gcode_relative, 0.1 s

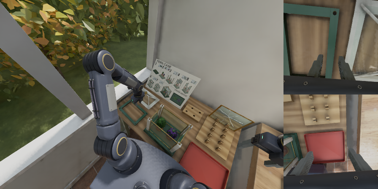R 310 -340 284, 0 1 -100, -25 -97 -1, 80. L 427 285 58, 0 0 -100, 96 -28 0, 34. Base. Camera 39 37 739, 56 31 -77, 48 -88 0

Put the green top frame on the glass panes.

T1 G91 G1 X0.7 Y-0.6 Z0.5
